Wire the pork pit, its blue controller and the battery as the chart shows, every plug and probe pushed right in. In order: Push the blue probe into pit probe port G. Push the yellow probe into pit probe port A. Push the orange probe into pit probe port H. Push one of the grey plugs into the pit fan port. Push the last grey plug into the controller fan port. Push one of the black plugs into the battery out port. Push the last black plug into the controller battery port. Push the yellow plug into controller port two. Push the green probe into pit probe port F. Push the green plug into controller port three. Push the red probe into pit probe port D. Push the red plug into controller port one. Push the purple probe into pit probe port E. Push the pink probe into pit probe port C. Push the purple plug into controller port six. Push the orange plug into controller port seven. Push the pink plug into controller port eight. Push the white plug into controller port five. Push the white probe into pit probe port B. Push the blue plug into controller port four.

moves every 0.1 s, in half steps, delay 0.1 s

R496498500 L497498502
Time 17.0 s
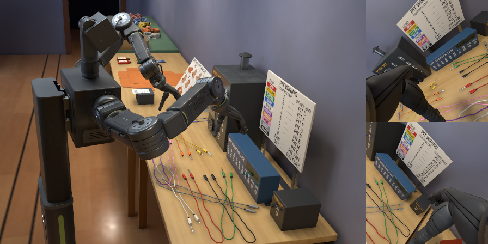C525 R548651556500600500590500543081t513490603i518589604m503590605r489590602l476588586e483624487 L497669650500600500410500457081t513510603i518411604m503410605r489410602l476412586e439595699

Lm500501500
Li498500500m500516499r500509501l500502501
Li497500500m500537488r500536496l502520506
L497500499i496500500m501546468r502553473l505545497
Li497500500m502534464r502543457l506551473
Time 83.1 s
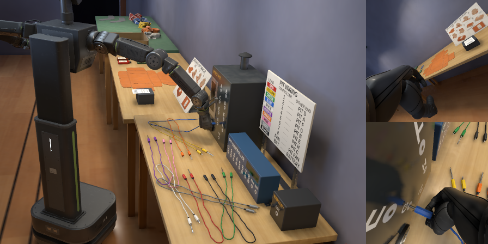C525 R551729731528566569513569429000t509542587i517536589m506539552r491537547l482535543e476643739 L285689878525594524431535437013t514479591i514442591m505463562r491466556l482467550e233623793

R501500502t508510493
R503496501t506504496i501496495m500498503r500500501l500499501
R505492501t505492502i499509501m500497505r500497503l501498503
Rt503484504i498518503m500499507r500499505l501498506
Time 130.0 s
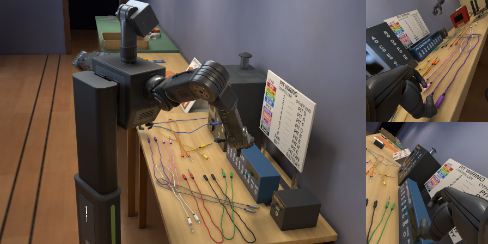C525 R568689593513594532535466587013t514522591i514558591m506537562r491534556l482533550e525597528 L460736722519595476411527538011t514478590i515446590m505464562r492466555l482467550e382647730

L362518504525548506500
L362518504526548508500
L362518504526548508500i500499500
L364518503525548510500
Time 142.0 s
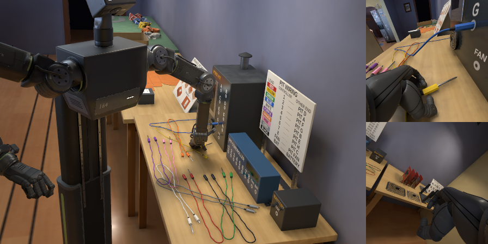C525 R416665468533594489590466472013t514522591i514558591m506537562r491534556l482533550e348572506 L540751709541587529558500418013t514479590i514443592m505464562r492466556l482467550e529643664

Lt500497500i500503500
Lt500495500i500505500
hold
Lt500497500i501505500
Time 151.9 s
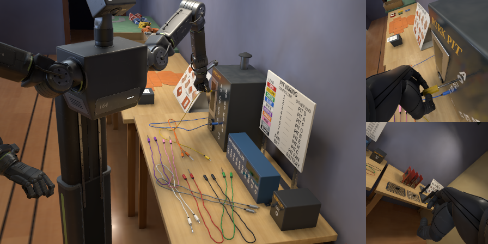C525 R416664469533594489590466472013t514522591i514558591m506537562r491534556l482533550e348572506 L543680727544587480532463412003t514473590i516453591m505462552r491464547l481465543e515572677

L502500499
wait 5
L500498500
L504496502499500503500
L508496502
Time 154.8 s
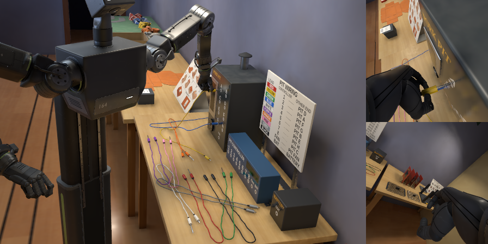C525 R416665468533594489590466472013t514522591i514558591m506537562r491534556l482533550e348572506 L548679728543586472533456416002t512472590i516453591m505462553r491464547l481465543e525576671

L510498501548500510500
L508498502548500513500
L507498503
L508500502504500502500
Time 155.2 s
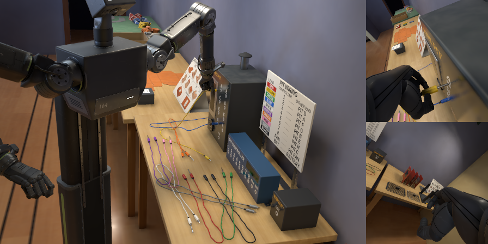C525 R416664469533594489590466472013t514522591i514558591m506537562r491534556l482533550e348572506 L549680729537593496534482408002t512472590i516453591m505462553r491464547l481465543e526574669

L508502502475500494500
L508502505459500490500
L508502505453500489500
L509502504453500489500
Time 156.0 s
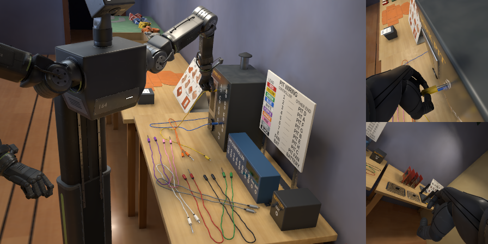C525 R415665468533594489590466472013t514522591i514558591m506537562r491534556l482533550e348572506 L550679728546581463532446422002t512472590i516454591m505462553r491464547l481465543e527581672

L511500503523500507500
L512498504540500511500
L514498503538500512500
L512500504526502508500
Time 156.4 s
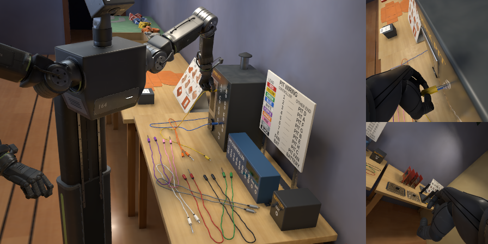C525 R415665468533594489590466472013t514522591i514558591m506537562r491534556l482533550e348572506 L550679728543586472534456417002t512472590i516453591m505462553r491464547l481465543e529578669

hold
hold
hold
hold
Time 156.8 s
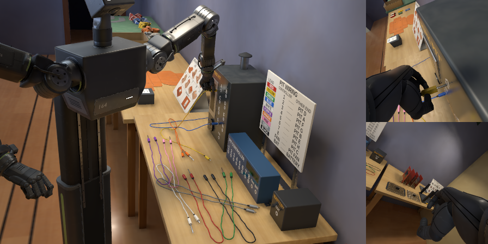C525 R415665468533594489590466472013t514522591i514558591m506537562r491534556l482533550e348572506 L550679728541589479534464413002t512472590i516453591m505462553r491464547l481465543e529578668

L512500504503500501500t506484491i503514491
L512500504515500505500
L511500507530500507500
L513500506541500510500
L513500506541500510500
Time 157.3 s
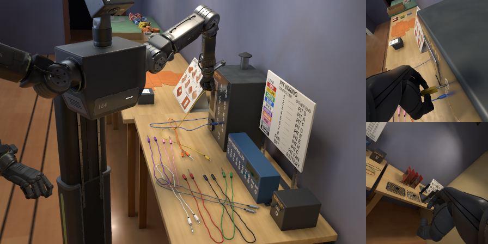C525 R415665468533594489589466472013t514522591i514558591m506537562r491534556l482533550e348572506 L550679729539591488535473410002t512472590i516454591m505462553r491464547l481465543e529576667

L512500504518500506500
L512502504488500500500
L514504503465500493500
L513504506457500491500
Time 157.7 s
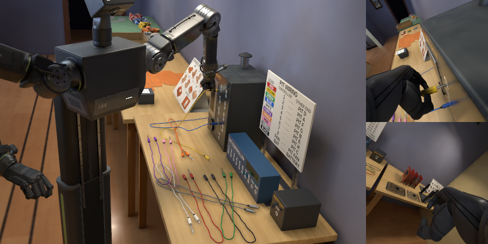C525 R415665468533594489590466472013t514522591i514558591m506537562r491534556l482533550e348572506 L550679729537593495536481409002t512472589i516453591m505462553r491464547l481465543e531577666

L514504503453500489500
L513504502452498490500
L511504503450500491500
L511502503454500493500
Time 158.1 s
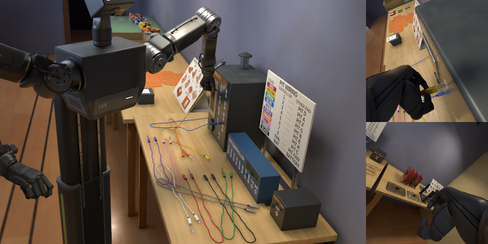C525 R415665468533594489590466472013t514522591i514558591m506537562r491534556l482533550e348572506 L551680728543586472535456417002t512472589i516453591m505462553r491464547l481465543e531581668

L510502501466500495500
hold
hold
hold
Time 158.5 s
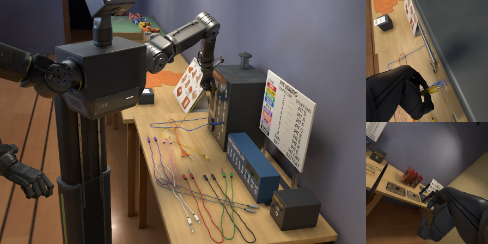C525 R416665469533594489590466472013t514522591i514558591m506537562r491534556l482533550e348572506 L551680728545578457533441427002t512472589i516453591m505462553r491464547l481465543e530585671

hold
L507500500503500501500
L511500503514500503500
L514500503529500508500
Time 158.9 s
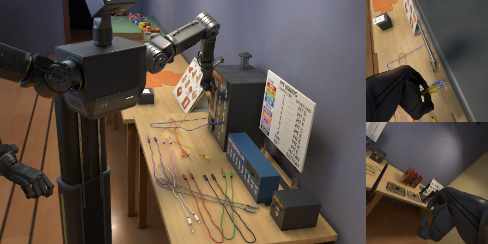C525 R416665469533594489590466472013t514522591i514558591m506537562r491534556l482533550e348572506 L551680728545579458533442426002t512472589i516453591m505462553r491464547l481465543e530585671

L515500502541500510500
L514500503547502511500
L514500503548502513500
L514500503548502513500
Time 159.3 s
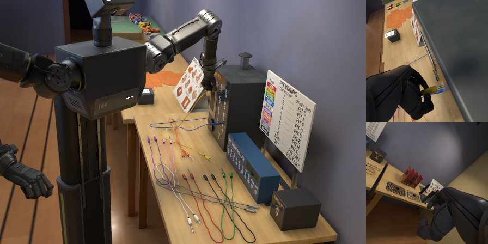C525 R415665468533594489590466472013t514522591i514558591m506537562r491534556l482533550e348572506 L552680729540589478536463414002t512472589i516453591m505462553r491464547l481465543e533580666

L515500505548500513500
L515500505542500512500
L514500503518500506500
L513500502489500497500
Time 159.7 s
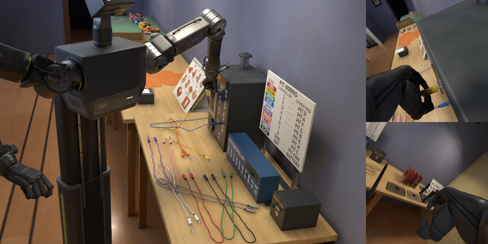C525 R416665468533594489590466472013t514522591i514558591m506537562r491534556l482533550e348572506 L553680729534594499538486408002t512472589i516453591m505462553r491464547l481465543e536580661

L512502504467500492500
L510502505456500489500t507484492
L512502504453502489500
L513500502452502490500
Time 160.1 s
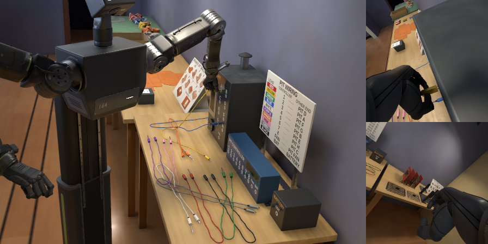C525 R415665468533594489590466472013t514522591i514558591m506537562r491534556l482533550e348572506 L554680729539590480536465414002t513472589i516453591m505462553r491464547l481465543e535581664

L513500502452502490500
L513500502455500492500
L514502503482500497500
L514502503508500502500
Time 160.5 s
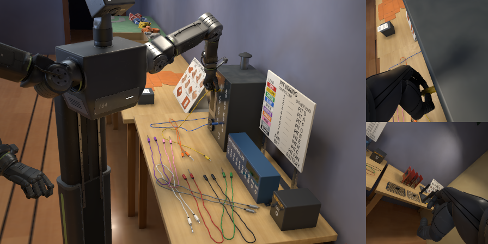C525 R416664469533594489590466472013t514522591i514558591m506537562r491534556l482533550e348572506 L555679729543581460534444424002t513472589i516453591m505462553r491464547l481465543e533586669

L513500502519500505500
hold
hold
L508500502
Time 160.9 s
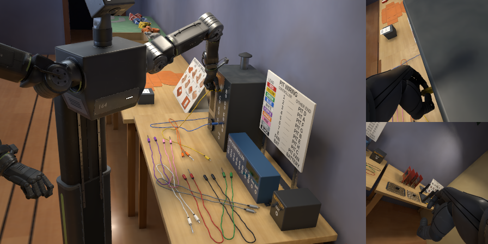C525 R416665468533594489590466472013t514522591i514558591m506537562r491534556l482533550e348572506 L555679729542585467535452420002t513472589i516453591m505462553r491464547l481465543e534585667

hold
hold
L508500502508502502500
L510500501522502505500
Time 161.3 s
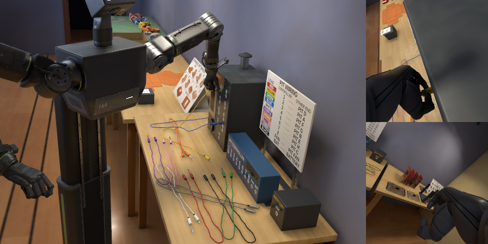C525 R416665468533594489590466472013t514522591i514558591m506537562r491534556l482533550e348572506 L555679729541585468535452419002t513472589i516453591m505462553r491464547l481465543e534584667

L510500501536500509500
L510500501544500511500
L512498500548500513500
L512500500549500512500
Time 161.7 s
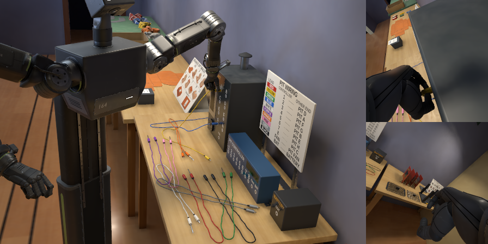C525 R415665468533594489590466472013t514522591i514558591m506537562r491534556l482533550e348572506 L555679729537592487537473411002t513472589i515453592m505462553r491464547l481465543e537582662

L512500500541500510500
L510500501
L508500502512500504500
hold
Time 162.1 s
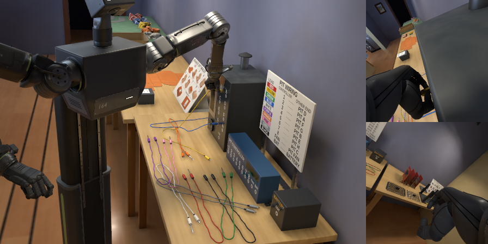C525 R416665468533594489590466472013t514522591i514558591m506537562r491534556l482533550e348572506 L555679730533594503538490408002t513471589i515452592m505462553r491464547l481465543e539582657

hold
hold
L505502501t505488495i503513492
L508500502t502496499i501505498
L507500500t500501500i500499500
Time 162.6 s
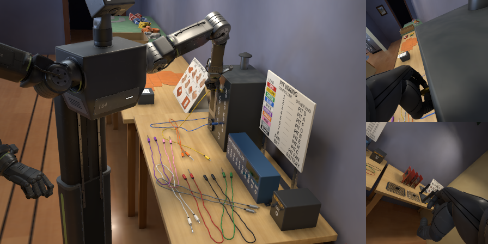C525 R416665468533594489590466472013t514522591i514558591m506537562r491534556l482533550e348572506 L555679730532595504538491408002t513472589i515452592m505462553r491464547l481465543e540582657

L505500501
L503500501t500502500i500499499
L497500499t500503500i500499499
L495498499t500506501i499494499m500500501r500501501l500500501
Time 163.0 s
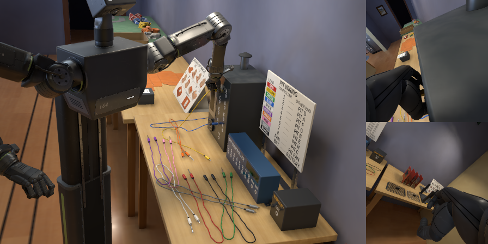C525 R416664469532594489590466472013t514522591i514558591m506537562r491534556l482533550e348572506 L556680730532595504538491408006t513474589i515450592m505462553r491464547l481465543e540582657

Lt501505501i499493499m500501505r500500503
Lt501501501i499496500m500502506r500501503l501502504
Lt502499501i500499500m500501506r500501506l501503504
Lm500500504l501501504
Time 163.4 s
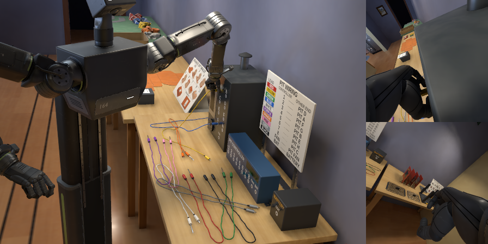C525 R416664469533594489590466472013t514522591i514558591m506537562r491534556l482533550e348572506 L555679730532595504538491408011t514478590i514444592m505464559r491465551l482467546e540582657

Lm500499503r500501504l500500503
Lr500500502
Lm500500502
L497500502r500500501l501500501
Lm500500502
hold
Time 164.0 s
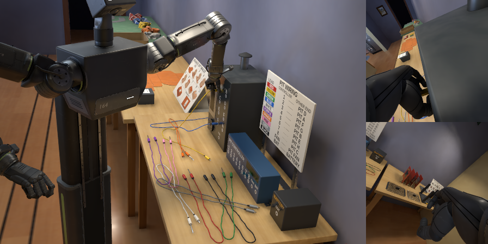C525 R416665468533594489590466472013t514522591i514558591m506537562r491534556l482533550e348572506 L555679730532595504538491408011t515477591i514444592m505464562r491466555l482467550e540581657

hold
hold
L492498498m499500501
L484496496t500501500i500499500
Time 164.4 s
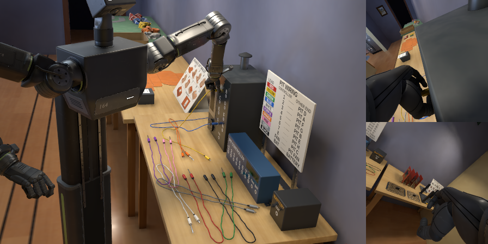C525 R416665469533594489590466472013t514522591i514558591m506537562r491534556l482533550e348572506 L555679730532595504538491408011t515477591i514444592m505464563r491466556l482467550e539581657

L470494493
L462492491t500502500i500499500m500500499
L462492491
L467494492
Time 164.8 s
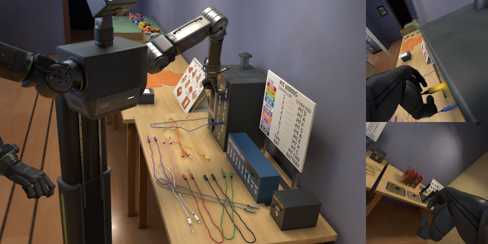C525 R416664469533594489590466472013t514522591i514558591m506537562r491534556l482533550e348572506 L550678728532595504538491408013t515479591i515443592m505464563r491466556l482467550e534576661

L479496496
L489498497
hold
hold
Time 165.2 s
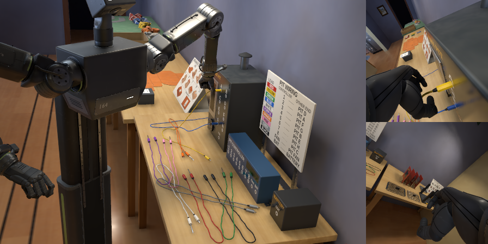C525 R416664469533594489590466472013t514522591i514558591m506537562r491534556l482533550e348572506 L547678728532595504538491408013t515479591i515443592m505464562r491466556l482467550e532574663

hold
hold
L496494500499504505500
L491488501494508513500
L481484500487514524500
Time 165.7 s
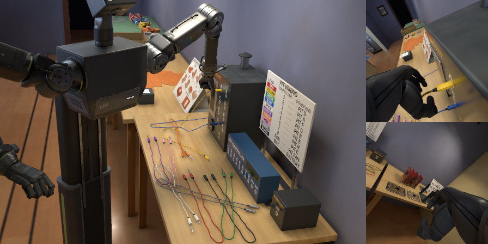C525 R416664469533594489590466472013t514522591i514558591m506537562r491534556l482533550e348572506 L547678728531595503537491407013t515479591i515443592m505464562r491466556l482467550e533574661

L469484500480520536500
L454494498475526543500
L443510495470530546500
L434536491467534546500
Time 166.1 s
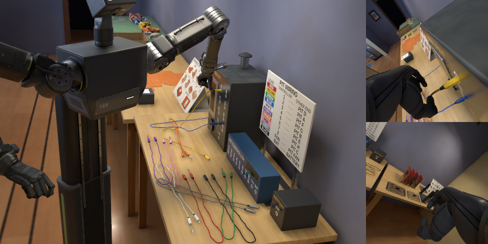C525 R416665468532594489590466472013t514522591i514558591m506537562r491534556l482533550e348572506 L541676727511599490528487405013t515479591i515443592m505464562r491466556l482467550e539579656

L430558489462534542500
L430580484459536537500
L431596483457536529500
L436608480456536520500
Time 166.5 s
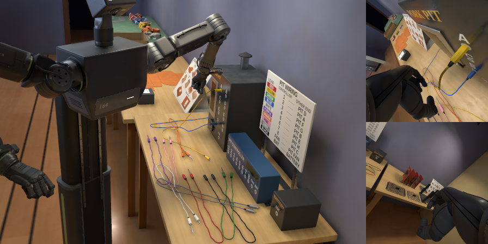C525 R416664469533594489590466472013t514522591i514558591m506537562r491534556l482533550e348572506 L529686724484594469514471405013t515479591i515443592m505464562r491466556l482467550e538588663

L439614481456538513500
L444616480455538504500
L446614481455540495500
L452608482456540485500
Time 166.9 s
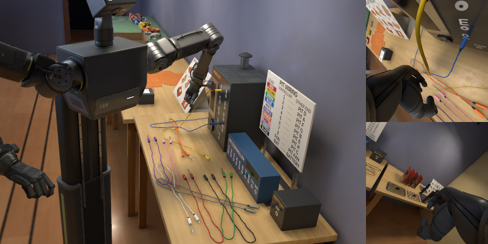C525 R416664469533594489590466472013t514522591i514558591m506537562r491534556l482533550e348572506 L519704721469582452497448414013t515479591i515443592m505464562r491466556l482467550e531602674

L457602487458542477500
L463590490463540466500
L468578494468540459500
L475566497475536452500
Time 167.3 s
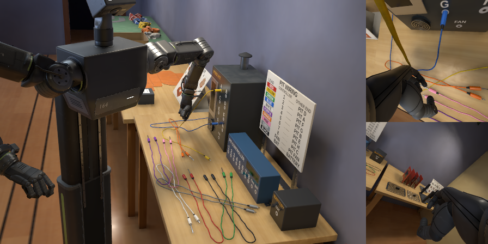C525 R416664469533594489590466472013t514522591i514558591m506537562r491534556l482533550e348572506 L512720718466573440471431433013t515479591i515443592m505464562r491466556l482467550e523620681

L480556498482534448500
L485546498487528445500
L490536499495524445500
L495526499497516453500
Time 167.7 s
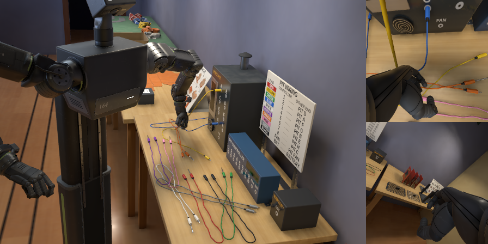C525 R416664469533594489590466472013t514522591i514558591m506537562r491534556l482533550e348572506 L509730717475574437440438450013t515479591i515443592m505464562r491466556l482467550e512632684

L497516499502510464500
hold
L500502500503502489500
hold
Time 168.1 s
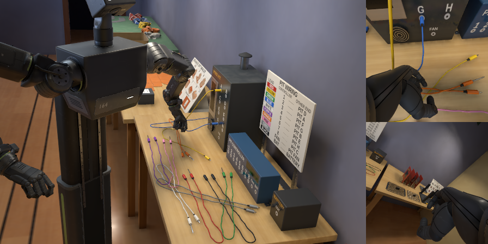C525 R416664469533594489590466472013t514522591i514558591m506537562r491534556l482533550e348572506 L509733717486578438426450454013t515479591i515443592m505464562r491466556l482467550e507636685

hold
hold
hold
B504497500
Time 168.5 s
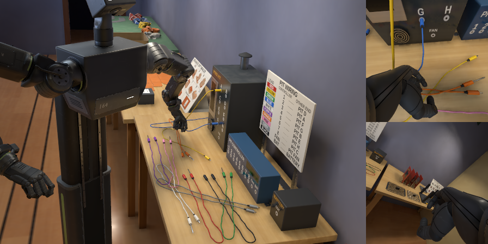C525 R416664469533594489590466472013t514522591i514558591m506537562r491534556l482533550e348572506 L509733717487578439426452454013t515479591i515443592m505464562r491466556l482467550e507636685

B514491501
B526483503
B533477504
B533478504
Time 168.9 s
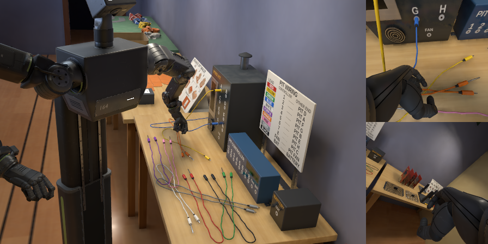C525 R419664459533594489590466472013t514522591i514558591m506537562r491534556l482533550e351572494 L511733708487578439426451454013t515479591i515443592m505464562r491466556l482467550e510635675

B524484502
hold
hold
hold
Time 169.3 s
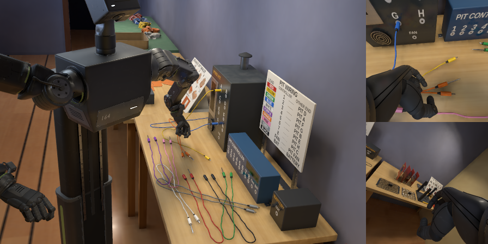C525 R422665449533594490590466472013t514522591i514558591m506537562r491534556l482533550e353572488 L512732699487579439426452453013t515479591i515443592m505464562r491466556l482467550e510636668

hold
L503498493
hold
hold
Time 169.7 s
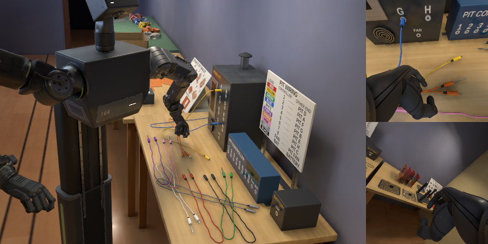C525 R422664451533594490590466473013t514522591i514558591m506537562r491534556l482533550e353572488 L512733701488578439426451453013t515479591i515443592m505464562r491466556l482467550e511636668

hold
hold
hold
hold
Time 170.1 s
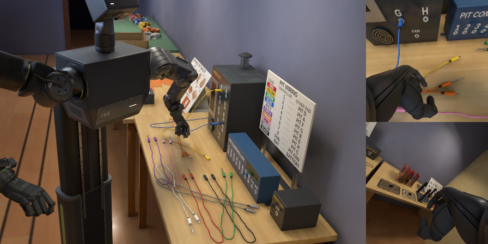C525 R421664451533594490590466473013t514522591i514558591m506537562r491534556l482533550e353572488 L512733701488578439426452453013t515479591i515443592m505464562r491466556l482467550e510636668

hold
hold
L500502496502502492500
L500506496506502482500
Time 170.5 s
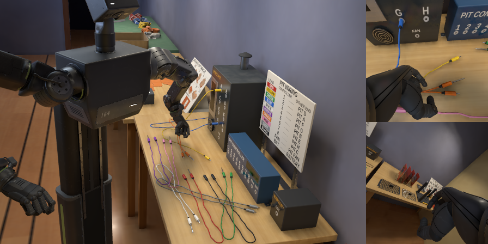C525 R422664451533594490590466473013t514522591i514558591m506537562r491534556l482533550e353572488 L512733700488578439426452453013t515479591i515443592m505464562r491466556l482467550e510636668

L502516492511504468500
L502522487517504455500
L503528482523504446500
L501530483527502444500
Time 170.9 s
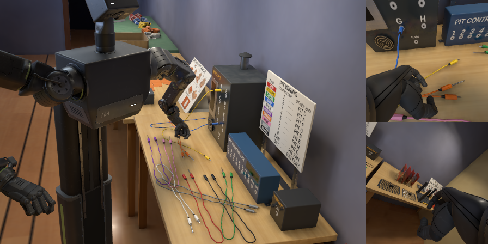C525 R422664451533594490590466473013t514522591i514558591m506537562r491534556l482533550e353572488 L513736699504584446416473452013t515479591i515443592m505464562r491466556l482467550e506639668

L502528485525500452500
L502522487519500465500
L502512492512500481500
L502506496506500491500
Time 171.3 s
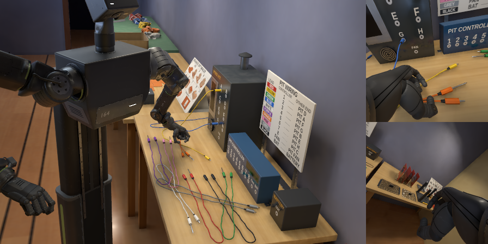C525 R421664451533594490590466473013t514522591i514558591m506537562r491534556l482533550e353572488 L514740697523587456413498451013t515479591i515443592m505464562r491466556l482467550e500644668

hold
hold
hold
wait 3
L502500499
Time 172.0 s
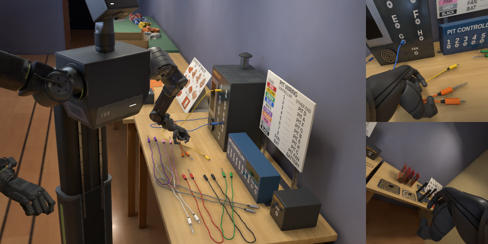C525 R421664451533594490590466473013t514522591i514558591m506537562r491534556l482533550e353572488 L514740697524587457413500451013t515479591i515443592m505464562r491466556l482467550e499645668

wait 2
L511504484504500502500
L521510466508502505500
L537518442514504508500
L549524426521506511500
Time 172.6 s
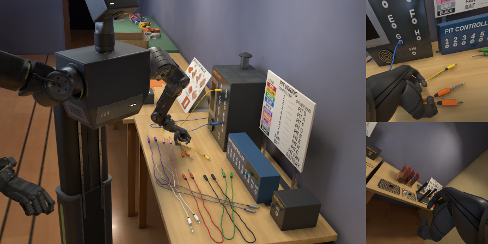C525 R421664451533594490590466473013t514522591i514558591m506537562r491534556l482533550e353572488 L517742693523589460413500451013t515479591i515443592m505464562r491466556l482467550e504643667

L555528417522506513500
L552530419522506513500
L538530439515504510500
L522530463509504506500
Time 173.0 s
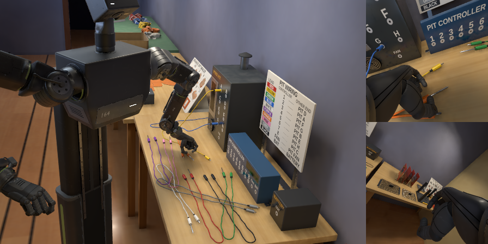C525 R422664451533594490590466473013t514522591i514558591m506537562r491534556l482533550e353572488 L525747681516594471411501454013t515479591i515443592m505464562r491466556l482467550e513639665

L507526489
L499520505
L492512517497500499500
L488506523496500498500
